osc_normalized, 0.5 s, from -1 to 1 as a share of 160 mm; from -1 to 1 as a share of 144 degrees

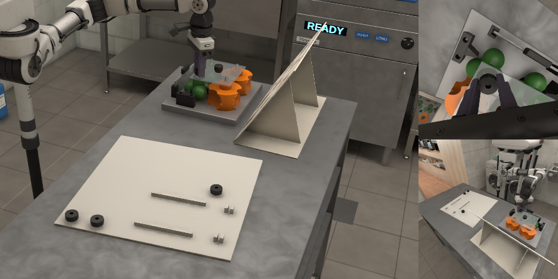R 623 381 1003, 0 0 -100, -67 74 0, 27. Base. Camera 1216 -1181 1760, -28 81 -52, 93 36 5

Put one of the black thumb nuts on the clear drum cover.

[0.001, 0.000, 0.005, 0.000, 0.001, -0.169, 0.23, 0.000, 0.000, 0.000]
